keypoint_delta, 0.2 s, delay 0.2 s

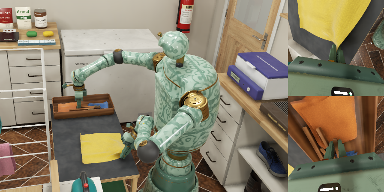R -306 1102 1725, 0 100 0, -17 0 99, 14. L -13 1109 1300, -47 86 -19, 83 50 25, 2. Base. Camera 1132, 4 50 87, 100 -8 0

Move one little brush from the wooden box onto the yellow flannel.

R500478501497499515501499487 L500500500496498499504502501 B500500500
